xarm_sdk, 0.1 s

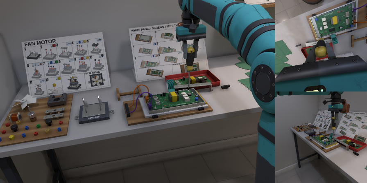R 690 120 216, -3 -1 -100, -15 99 0, 31. Camera -210 266 566, 86 9 -50, 5 -100 -8
arm.set_servo_cartesian([690.3, 120.2, 216.1, -179.9, -1.8, -171.2])
arm.set_gripper_position(239)

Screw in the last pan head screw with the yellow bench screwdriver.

arm.set_servo_cartesian([690.1, 119.6, 213.9, -179.8, -1.8, -206.0])
arm.set_gripper_position(1)
